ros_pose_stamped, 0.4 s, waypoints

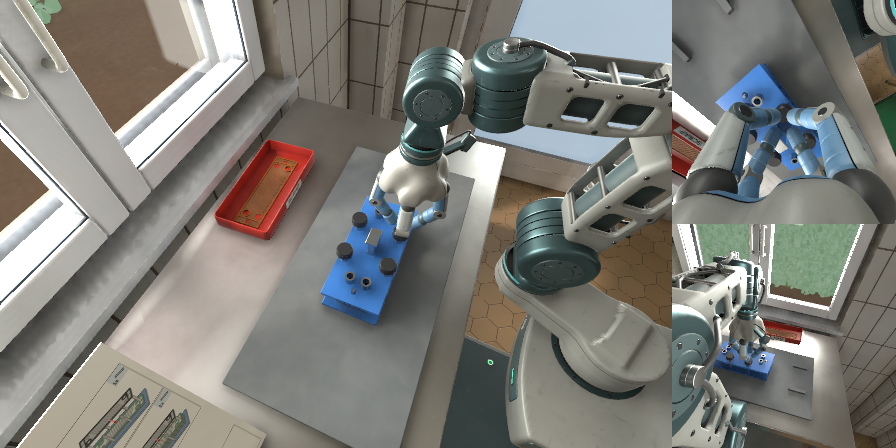R 452 -15 1050, 1 0 -100, -20 98 0, 19, tips 0 -19 158, 19 0 158, 0 19 157, -19 0 157. Base. Camera 380 379 1570, 27 -52 -81, -89 -45 -2
pose: {position: {x: 0.4517, y: -0.0152, z: 1.0501}, orientation: {x: -0.102, y: 0.995, z: 0.001, w: 0.003}}
gripper: {position: 0.0186}
thumb: {thumb_x: 0.0000, thumb_y: -0.0188, thumb_z: 0.1576}
index: {index_x: 0.0187, index_y: 0.0000, index_z: 0.1576}
middle: {middle_x: 0.0000, middle_y: 0.0187, middle_z: 0.1573}
ring: {ring_x: -0.0186, ring_y: 0.0000, ring_z: 0.1574}
base: {forward: 0.0000, left: 0.0000, turn_left: 0.000}

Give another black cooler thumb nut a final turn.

pose: {position: {x: 0.4520, y: -0.0148, z: 1.0269}, orientation: {x: -0.100, y: 0.995, z: 0.001, w: 0.003}}
gripper: {position: 0.0187}
thumb: {thumb_x: 0.0000, thumb_y: -0.0183, thumb_z: 0.1576}
index: {index_x: 0.0186, index_y: 0.0000, index_z: 0.1579}
middle: {middle_x: 0.0000, middle_y: 0.0189, middle_z: 0.1582}
ring: {ring_x: -0.0183, ring_y: 0.0000, ring_z: 0.1579}
